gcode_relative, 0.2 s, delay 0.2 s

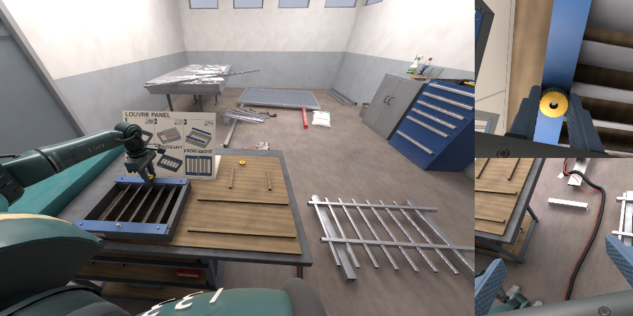R 348 -392 289, 53 48 -70, 64 -77 -5, 110. L 438 517 80, 0 0 -100, -98 -21 0, 28. Base. Camera 111 28 538, 75 26 -61, 32 -95 0

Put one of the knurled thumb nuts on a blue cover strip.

T2 G91 G1 X0.0 Y0.0 Z0.0 A0.0 B0.1 C-23.1 S22.2
